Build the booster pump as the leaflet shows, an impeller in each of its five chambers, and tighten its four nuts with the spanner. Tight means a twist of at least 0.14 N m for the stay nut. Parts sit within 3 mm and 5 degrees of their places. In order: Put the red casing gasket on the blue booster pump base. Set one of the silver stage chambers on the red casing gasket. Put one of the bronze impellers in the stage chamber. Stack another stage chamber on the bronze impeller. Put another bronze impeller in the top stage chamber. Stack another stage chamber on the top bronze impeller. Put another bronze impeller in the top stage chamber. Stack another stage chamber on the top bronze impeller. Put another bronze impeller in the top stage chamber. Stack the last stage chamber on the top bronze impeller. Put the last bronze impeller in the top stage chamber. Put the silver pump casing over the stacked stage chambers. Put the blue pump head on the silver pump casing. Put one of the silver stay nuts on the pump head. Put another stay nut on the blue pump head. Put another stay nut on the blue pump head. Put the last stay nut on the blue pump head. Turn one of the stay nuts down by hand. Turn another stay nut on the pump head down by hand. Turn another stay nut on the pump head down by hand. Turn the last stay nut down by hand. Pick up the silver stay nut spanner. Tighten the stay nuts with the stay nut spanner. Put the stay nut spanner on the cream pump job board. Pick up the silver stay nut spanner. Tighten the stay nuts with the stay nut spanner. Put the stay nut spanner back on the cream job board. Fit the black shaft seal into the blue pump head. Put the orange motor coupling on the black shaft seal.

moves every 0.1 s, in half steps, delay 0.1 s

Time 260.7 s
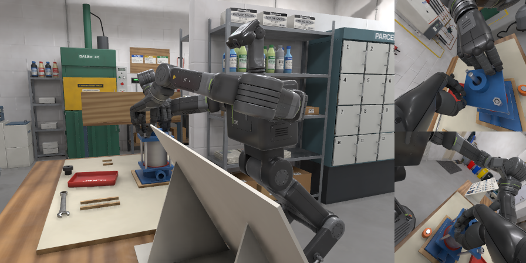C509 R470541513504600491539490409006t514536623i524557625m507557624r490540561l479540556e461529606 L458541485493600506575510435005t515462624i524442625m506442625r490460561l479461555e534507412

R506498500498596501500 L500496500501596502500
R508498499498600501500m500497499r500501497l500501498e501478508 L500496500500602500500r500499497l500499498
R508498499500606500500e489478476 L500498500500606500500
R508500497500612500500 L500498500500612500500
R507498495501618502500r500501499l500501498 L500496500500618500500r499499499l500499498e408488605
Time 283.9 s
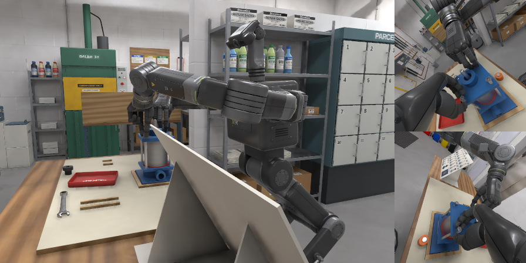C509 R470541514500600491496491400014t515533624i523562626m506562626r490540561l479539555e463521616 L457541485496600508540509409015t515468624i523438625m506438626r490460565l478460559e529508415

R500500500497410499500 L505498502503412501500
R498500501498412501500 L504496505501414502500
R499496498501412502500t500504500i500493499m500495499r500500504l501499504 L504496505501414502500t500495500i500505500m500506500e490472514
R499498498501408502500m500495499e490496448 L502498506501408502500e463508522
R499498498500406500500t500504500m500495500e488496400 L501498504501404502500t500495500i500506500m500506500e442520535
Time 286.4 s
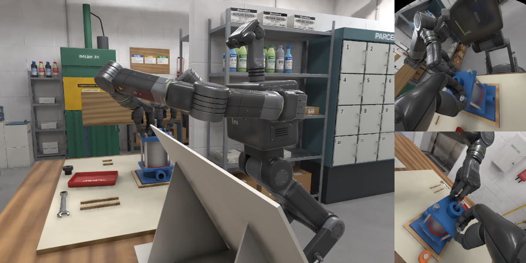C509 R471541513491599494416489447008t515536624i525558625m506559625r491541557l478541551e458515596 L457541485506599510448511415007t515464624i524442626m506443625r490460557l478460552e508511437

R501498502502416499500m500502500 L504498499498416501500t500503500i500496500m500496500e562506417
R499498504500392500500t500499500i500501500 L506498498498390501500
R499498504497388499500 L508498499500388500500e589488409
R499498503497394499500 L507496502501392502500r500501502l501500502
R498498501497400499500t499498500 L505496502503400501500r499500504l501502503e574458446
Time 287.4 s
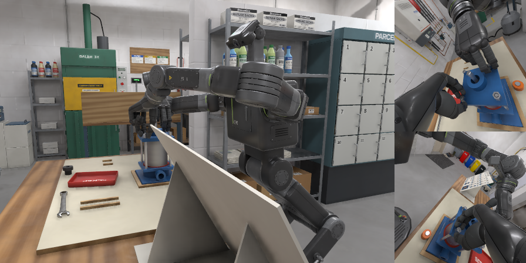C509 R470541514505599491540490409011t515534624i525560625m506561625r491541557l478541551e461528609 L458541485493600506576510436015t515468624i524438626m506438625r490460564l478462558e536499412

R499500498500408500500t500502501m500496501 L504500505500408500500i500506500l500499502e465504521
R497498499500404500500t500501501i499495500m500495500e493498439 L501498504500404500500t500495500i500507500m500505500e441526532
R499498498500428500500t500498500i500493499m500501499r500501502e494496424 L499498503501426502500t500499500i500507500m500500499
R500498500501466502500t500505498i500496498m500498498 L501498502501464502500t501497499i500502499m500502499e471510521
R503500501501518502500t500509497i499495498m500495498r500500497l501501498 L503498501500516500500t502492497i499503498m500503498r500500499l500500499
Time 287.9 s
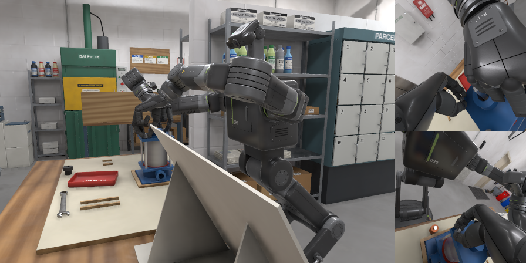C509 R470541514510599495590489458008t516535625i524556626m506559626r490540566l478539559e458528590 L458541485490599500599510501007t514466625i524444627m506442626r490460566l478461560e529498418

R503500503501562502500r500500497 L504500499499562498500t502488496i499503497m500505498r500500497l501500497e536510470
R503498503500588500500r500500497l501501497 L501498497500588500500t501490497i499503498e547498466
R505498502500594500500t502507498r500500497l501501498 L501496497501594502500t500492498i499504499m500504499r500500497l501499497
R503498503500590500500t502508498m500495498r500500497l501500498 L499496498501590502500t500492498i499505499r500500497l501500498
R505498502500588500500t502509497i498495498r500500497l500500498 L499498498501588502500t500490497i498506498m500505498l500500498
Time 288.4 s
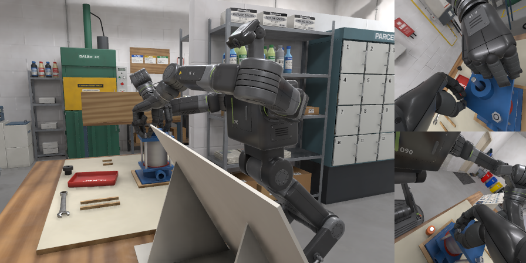C509 R470541514506600492562490423005t515536624i524554625m506558626r490540563l479540556e460529602 L458541485491600504590510458005t515463624i524444625m506443625r490460563l479461557e535499413

R504498501500590500500t502511497m500494497r500500497l500500498 L499498498500590500500t500489496i498507497r500500497l500500498
R504498501498592501500t502510497l500500498 L499498498500592500500l500500498
R504500501498594501500i499494498r500501497l500501498 L499498498500596500500r500499497l500499498
R504500501500598500500m499494497l500501498e494478496 L497498499500600500500l500499498e431528552
R504500501500602500500 L497498499500604500500
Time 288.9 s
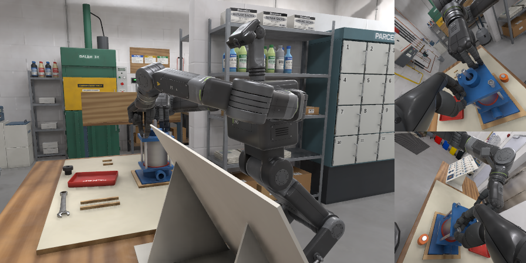C509 R470541514499599490492490401005t515537624i524555625m507558625r490540559l479540553e463525614 L457541485496600509537510408004t515463624i524444625m506443625r490460559l479460553e528511415

R504500499500612500500 L498498501500612500500t500490497r500499498l500499498
R503500497500618500500t502508498i498494498r500501499l500501499 L498496501500618500500t500492498i499506498e409494609
R501498497498590501500t500504499i499497499m500497499 L501496502500590500500t500496499i499503499m500502499r500499500l500500499
R502498499t499500500i500501500m500501500r500500501l500500501e493474451 Lt500500499i500499500m500499500r500501501l500501501
Rt500500499m500502501r500499501l500499501e499482492 Lt500501500
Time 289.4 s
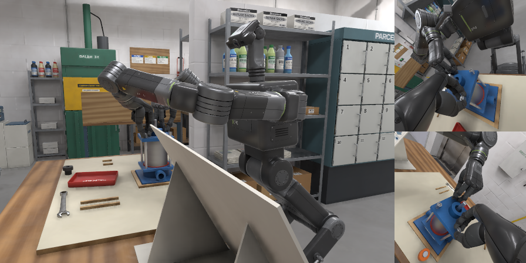C509 R471541513492599493419490442004t515537624i524555626m506557625r490542557l478542551e458517598 L457541485505599510452511413005t515463624i524443626m506443625r490458556l478459551e509512435

R503500501503498501500t500499499i500502500m500503500 L502498499497498499500t500501500i500498500m500498500
R501500502502464499500t500498500i500503500m500503500 L504498499497464499500t500502500i500498500m500498500
R499500503502420499500t500497500i500504500m500504500 L504498499497420499500t500503500i500497500m500497500e559506422
R499498504500392500500 L506498500500394500500t500502500i500497500
R499498504498388501500t499497500m500501500 L507498502501390502500e587494410
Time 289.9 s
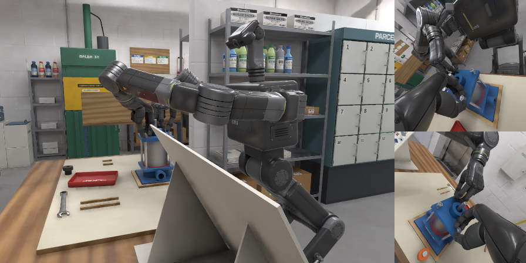C509 R471541513493600493431490429010t516535624i525558626m506562625r490541558l478541552e459517603 L457541485503600509469510405011t515466624i524440626m506439626r490459558l478460552e513512430

R499498503497394499500m500499500 L507498502501394502500r500500501
R496498501497400499500t498498501 L504496501503398501500t500501500r500500502l501501502e579460440
R496498501497404499500t499500501i499502500r500500502l501499502 L505498502503402501500r500499505l501501505
R497496499497406499500l501498503e490538461 L505498502503406501500r500500504
R499496498497410499500t501500500r500501504l501498503 L506496504501412502500l500501503
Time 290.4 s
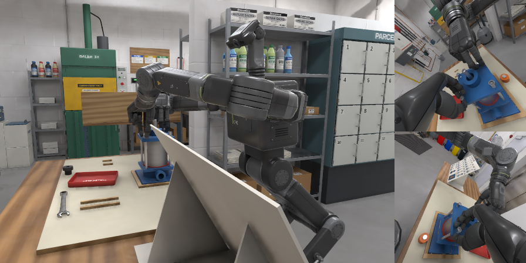C509 R470541514501600491510491401015t514532624i525561626m506562625r490540558l478541552e463525614 L457541485495600508553509416015t515467624i524438626m506438626r490459560l479461554e532506414

R500498500497414499500m501500500r500500504l501498503 L504496505501416502500r500500502l500500502
R498498501500414500500t500505500i500494500m501496500r500500506l500500505 L504498505500414500500t500497501i499506500m500505500r500501504l500500503e492468513
R497498499500408500500m500495500e491500450 L502498506500408500500t500496501e465506521
R499498498500404500500t500505500i500493500m500495500e486492401 L499496504501402502500t501500500i500507500m500506500e444522533
R499498498500428500500t500501499i500493499m500500499 L500496506501426502500t503496499i500503499m500501499
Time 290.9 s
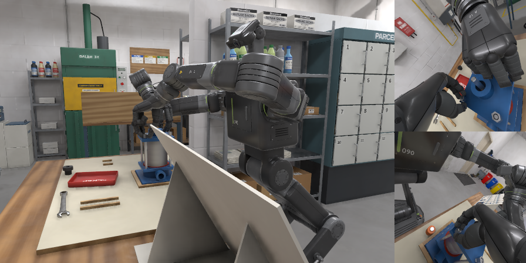C509 R470541514508599493575489435010t515534625i524558626m506560626r490540565l479539559e459529598 L458541485491600502596509473012t512468625i524441626m506441626r491460566l478461559e534497414

Rt498506498i499497499m500498499 Lt506491497i499504498m500502498r500500499l500500499
R503498501501520502500t497512496i499497498m500496498r500500498l501500498 L503496503500518500500t508485497i498505498m500503498r500500497l501500497
R505498502501564504500t497516495i498495497m500494497r500500497 L503498503500564500500t508483496i498506498m500504498e540502469
R505498502501590502500m500494498l501500497e506502553 L503498501502590499500r500500497l501499497e550490467
R505496502498594501500r500500497l501500497e515500590 L503496501502594499500i499507498m500503499r500500497l501500497
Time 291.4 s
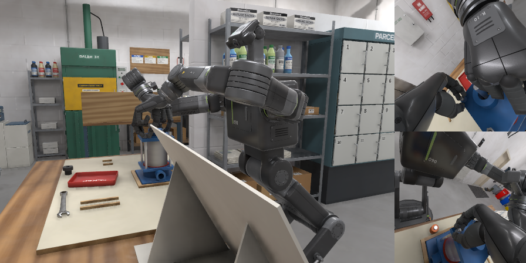C509 R470541514509599495583490446007t519534625i524554625m506559625r490541564l479539558e459529593 L458541485490599501599510487006t508465624i524442626m506445624r491460564l479461557e531499416

R503496501496590499500r500500497 L503496501502588499500i499508497m500503499
R503496501498588501500i499497499l500500498 L501496502502586499500r500500497l500500498
R503498501498588501500t499510497i499496499m499493497r500500497l500500498 L501498502502590499500r499500497l500500498
R503498501498592501500l500500498 L503498501502594499500l500500498
R503498501500596500500 L503498501502596499500
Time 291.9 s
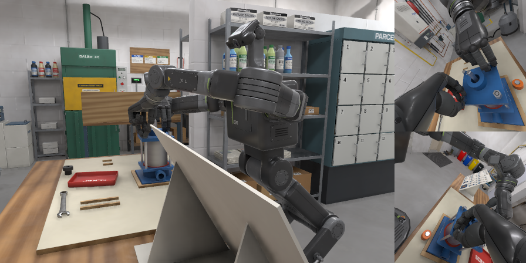C509 R471541514503600491523490403003t518538624i524554625m506559626r491540560l479539555e462527611 L457541485494600507564509424002t511461623i524442626m506446624r491460560l479460554e533505413

R502498499500600500500r499501497l500501498e495476491 L503496501502600499500r500499498l500499498e433530549
R502498499501604502500 L503496501502604499500
R504500499501610502500 L502496499500612500500
R505498496500618500500t504512496i498494498m500495498r500501499l500501499 L502498499499618498500t503493498r500499499l500499500e406494612
R505498496498590501500t506509497i498495498m500498499r500501501l500500501 L504496501499590498500t501497499i499504499m500501500
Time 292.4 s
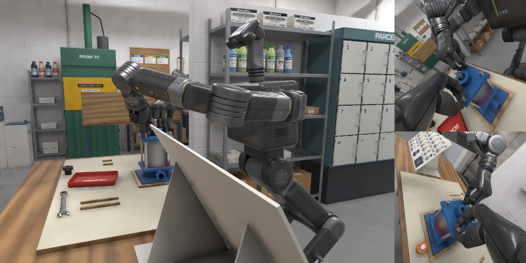C509 R470541514493600493435490424004t509537624i525557626m506555624r490541557l479540552e459518602 L457541485502599510475510404002t511461623i524442626m506447624r490460557l479460551e512512431

Rt507502499i499499498m501503500r500498503l501499502e492474454 Lt500501500i499500500m500499500r500500501l500501500
Rt508496501i500504499m501507501r500500505l501499505 L505496496t500501500i500499500m500498500r500501501l500501500
R508498497502498499500t508494501i500504499m501508501r500499504l500499504e502480506 L505496496498498501500t501501500i500498500m500497500
Rt510494501i499504500m500505501r500500503e501484508 Lt501502500i500498500m500497500
Rt510495501r500500502l500500502 Lt501504500i500496500m500496501
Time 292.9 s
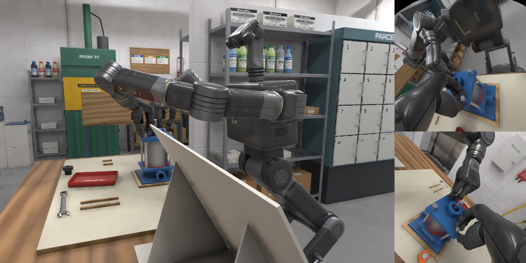C509 R470541514491599494416489447011t508534623i524561625m507560625r490541561l479539556e458514597 L457541485506599509448511415005t510463623i524440626m506445624r490460557l478460552e508511437

Rt502499500i499501500r500500502 L504500499500498500500m500496500
Rt499500500r500500502l501500502
Rt498501500r500500502 L502500499
Rr500500502l500500502 Lt500499500
R502498499500498500500 L502498499500498500500m500501500
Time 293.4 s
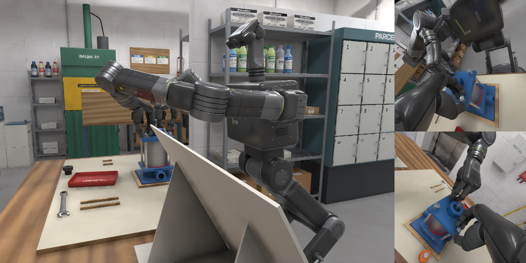C509 R471541513491599495417490446016t515531624i523562625m506562625r490541565l479539559e458513597 L457541485506599509449511415013t511467623i524436626m506440624r490460558l478460552e508511437

R503498501500468500500 L502498499500468500500
R501498502500426500500 L504498499500426500500e556506425
R499498504500398500500e526528603 L506498498500396500500
R499496503498392501500 L508498499500390500500
R499496503497394499500 L507496502501394502500
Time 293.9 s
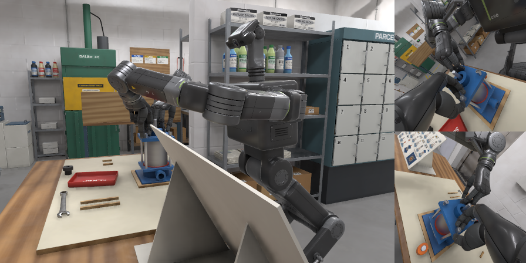C509 R471541514495600493452491413016t515532624i523562625m506562625r490541566l478539560e461516609 L457541485501600510495510401012t511466623i524436626m506441624r490460557l478460552e517512426

R498496501497398499500 L505496502501400502500t502501501m500499501r500500502l500500503e579466440
R496496499497402499500 L503496503503402501500e566442459
R497496499496408499500e490554461 L505496502503406501500t502502501i500501500m500498501r500500504l501501503
R498498501497412499500 L505496502501412502500t502502500i500501499r500500502l501502503
R500500500500416500500 L504498505501416502500r500499504l501501503
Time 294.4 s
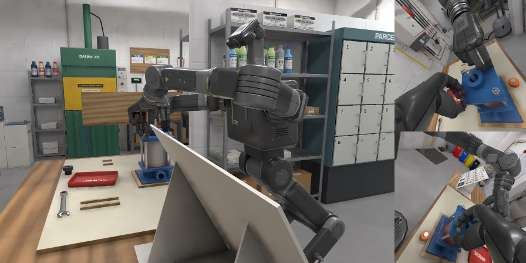C509 R470541514503599490531490405016t515532624i523562625m506562625r490541566l478539560e462524613 L457541485494600507570509429014t513467624i524437626m506440625r490460561l478461555e534502413

R498498501500416500500t500503500i501498500m500497500 L504498505501416502500t502496500i499506499m501503500r500500505l500500504e500464511
R499498498500410500500t500504500i501497500m500495500 L504498505501410502500m501504500e472504516
R499500498500404500500t500504500i500497500e492500441 L501496504501404502500t501500500m500504500e444530528
R499498498500420500500t500504500i500496500m500501500e493496413 L500496506501420502500t503501500i500499500m500504500e444526533
R500498500501458502500t499499500i500496500 L500496506501458502500i500499500m500505500
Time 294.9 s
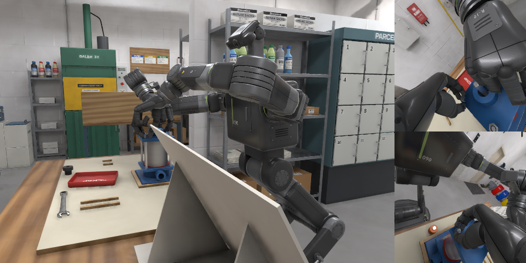C509 R470541513510599494587489451009t516535624i524560625m506559626r490541566l478539560e458528594 L458541485490599500599510494011t510468625i524441626m506443625r490460566l478461559e532497416

R503500501501506502500 L503496508500506500500
R504500505501556502500t499504499i499500500m500497499 L504498505499554498500m500505500e531508474
R504500505500584500500t500510497i499499499m500494498r500500498l501500498 L503498503499584498500t506492499i500503499m500501499e546498467
R504500505500594500500t502514496i499497499m500492498r500500497 L503498501502592499500t505487498i499505499m499503498r500499498l501499498
R506498504498590501500t502511496i499496498m500494498l501500497 L501498502502590499500t503485496i499507498m499504497r500500497
